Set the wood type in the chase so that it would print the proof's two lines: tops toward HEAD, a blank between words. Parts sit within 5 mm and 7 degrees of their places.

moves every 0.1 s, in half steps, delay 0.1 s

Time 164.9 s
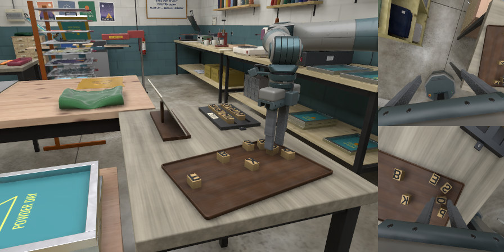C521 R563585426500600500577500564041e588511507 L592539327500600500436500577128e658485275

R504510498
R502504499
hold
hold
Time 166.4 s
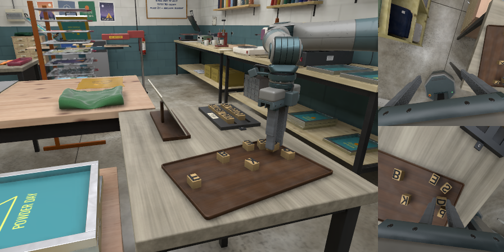C521 R563582426500600500577500564031e588510507 L592539327500600500436500577128e658485275

R497464540499508503500
R494474570500512504500
R491478594498516505500
R488484617498520505500e593414568
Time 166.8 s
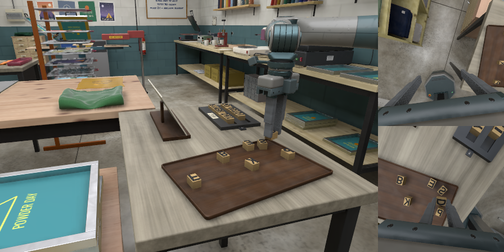C521 R562576435498600500580501560031e596501515 L592539327500600500437500577128e658485275

R485486632496524506500
R486492640497526508500
R485496642499526507500
R485504642499526507500
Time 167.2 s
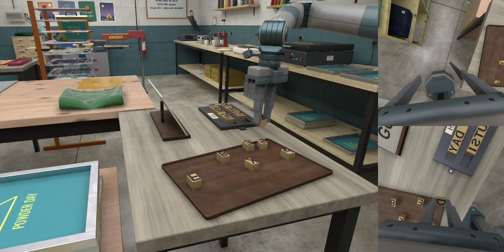C521 R559574458494600498588506548031e615485525 L592539327500600500436500577128e658485275

R484508641497526508500e580458526
R486514633497524508500e567474522
R488518619498522505500
R492520592498516505500
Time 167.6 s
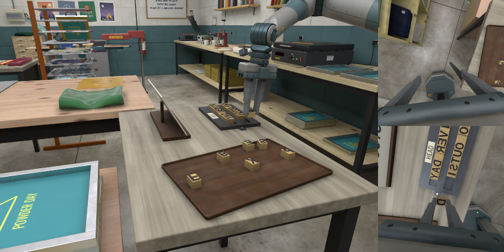C521 R555576482490599497594510534031e629478530 L592539327500600500436500577128e658485275

R495518562499512503500
R498510533
hold
hold
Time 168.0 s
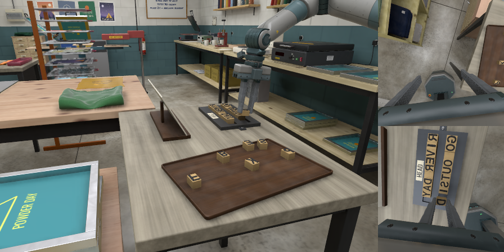C521 R554580493489599496596512527031e631477531 L592539327500600500436500577128e658485275

R502498499501500502500
hold
hold
R502508499
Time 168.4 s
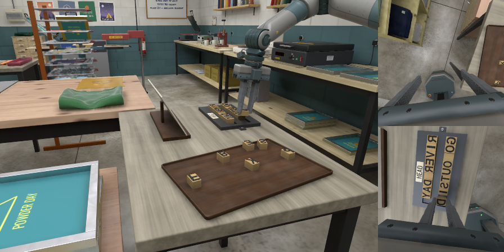C521 R554580493488599497595512527031e632477531 L592539327500600500436500577128e658485275

R504518498
R503524501
R503520501
R505512502
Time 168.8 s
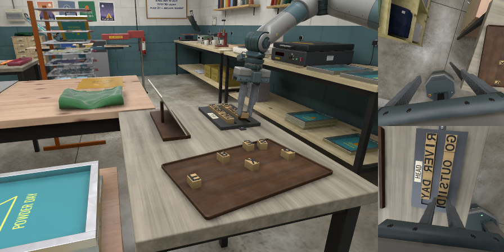C521 R554583494488599497596512527031e630478530 L592539327500600500436500577128e658485275

R510506503501500497500
R507502501503500492500
R504502500505500485500
R501506502505500481500
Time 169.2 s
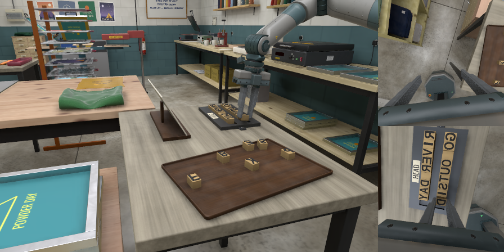C521 R554585494489599497596511527031e629478530 L592539327500600500436500577128e658485275

R500508504504500483500
R500508504
R500504504501500497510
hold
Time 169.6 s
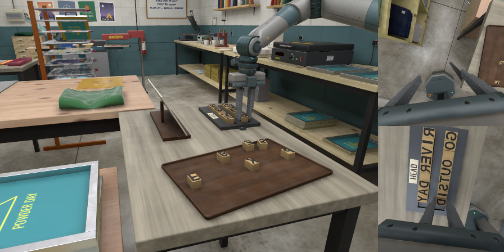C521 R554586494500600500596500527031e623481528 L592539327500600500436500577128e658485275

hold
hold
hold
hold
R503476501
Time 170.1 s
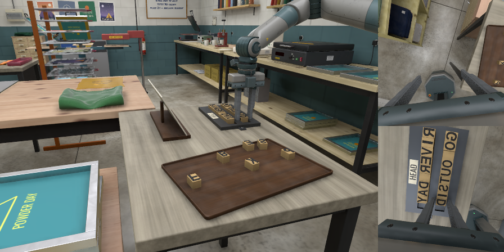C521 R554587495500600500596500527041e623481528 L592539327500600500436500577128e658485275

R503458497500502500500
R500450478500516500500
R498458453500532500500
R492468421500556500500e465518488
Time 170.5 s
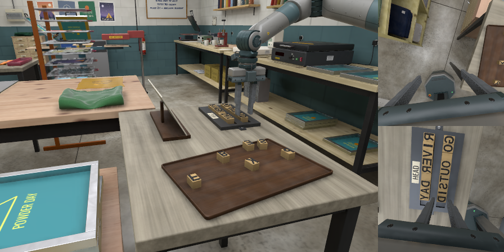C521 R553580492500600500598500519041e623479528 L592539327500600500436500577128e658485275

R485472396500574500500e447530483
R484478377500586500500e432542476
R484482371500592500500e423552471
R485490368498596501500
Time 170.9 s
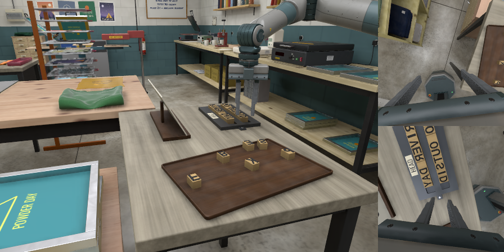C521 R550576471500600500596500471041e613485524 L592539327500600500436500577128e658485275

R485498368498596501500
R485504368498596501500
R484512371500594500500
R486516381500588500500
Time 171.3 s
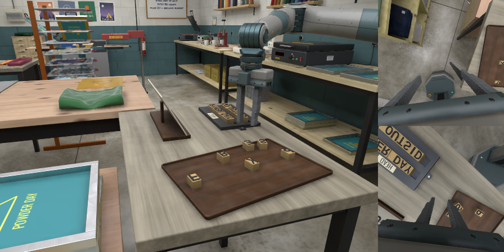C521 R547577448500600500563500422041e598499516 L592539327500600500436500577128e658485275

R489520405501570502500
R493518436501548502500
R500512468
R501504487498510501500
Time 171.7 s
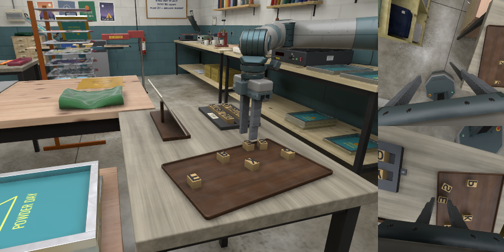C521 R545580435500600501534501406041e589509509 L592539327500600500437500577128e658485275

hold
hold
hold
R503510501
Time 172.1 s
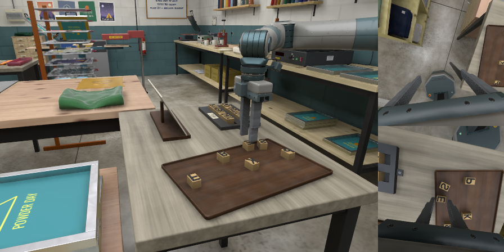C521 R545580434500600500532500405041e588510508 L592539327500600500436500577128e658485275

R503524501
R503530501
R504526500
R504518498
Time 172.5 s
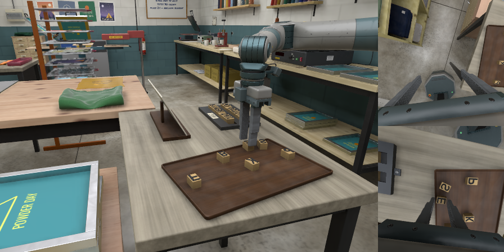C521 R545585434500600500532500405041e588511508 L592539327500600500436500577128e658485275

R504510498
R502504499
hold
hold
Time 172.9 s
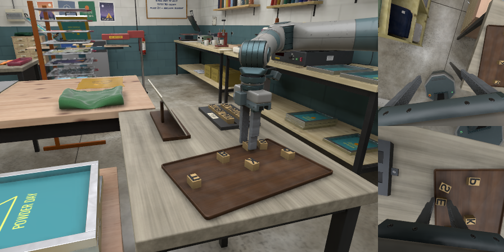C521 R545587434500600500532500405041e588511507 L592539327500600500437500577128e658485275

R503496501500500500460
hold
hold
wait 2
R504498498
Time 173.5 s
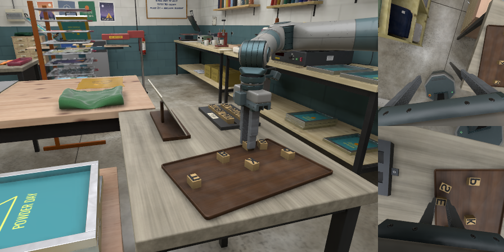C521 R545587434500600500532500405031e588511508 L592539327500600500436500577128e658485275

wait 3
R502484499
R502470499
R502454499
R504448505501498502500
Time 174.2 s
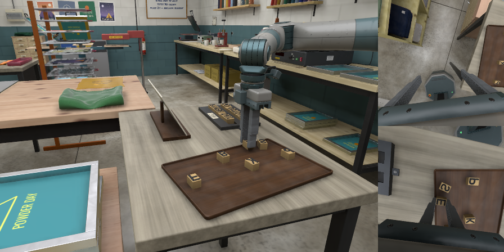C521 R545584434500600500532500405031e588510508 L592539327500600500436500577128e658485275

R508452519501484502500
R510462541501468502500
R515472569500444504500
R521478593500426504500
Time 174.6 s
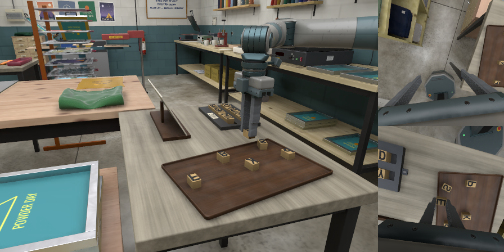C521 R546576438499600500544501410031e593504512 L592539327500600500437500577128e658485275

R524484611500412506500e588408561
R526488617501406508500e597412557
R526496621502402510500
R526502621504400509500
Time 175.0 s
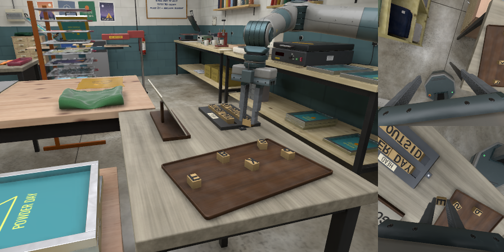C521 R550574458495600498584504445031e610487523 L592539327500600500436500577128e658485275

R526508621506400508500
R524514618508404510500
R521520604508416510500e567474522
R517522579507436508500
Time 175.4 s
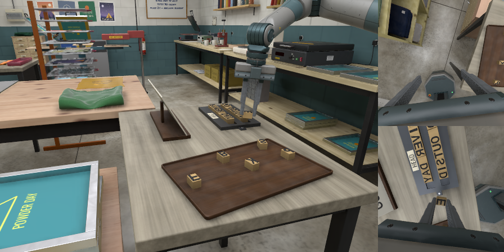C521 R554576479490599497599510502031e626477529 L592539327500600500436500577128e658486275

R512518551504458505500
R508510525503478501500
hold
hold
